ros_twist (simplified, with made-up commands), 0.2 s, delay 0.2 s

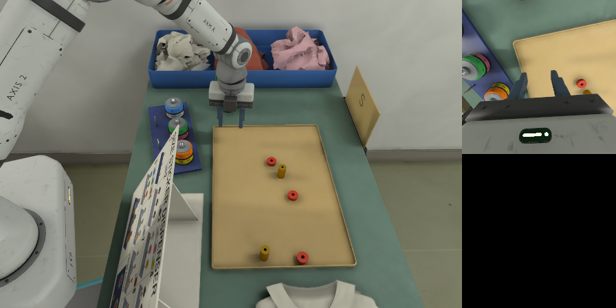R 593 242 86, -1 0 -100, 92 -39 -1, 45. Base. Camera 365 -398 720, 22 62 -75, 95 -32 1

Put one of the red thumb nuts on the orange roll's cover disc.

twist: {linear: {x: 0.130, y: -0.169, z: -0.049}, angular: {x: -0.01, y: 0.00, z: 0.69}}
gripper: {position: 0.045}
cmd_vel: {linear: {x: 0.000, y: 0.000}, angular: {z: 0.00}}
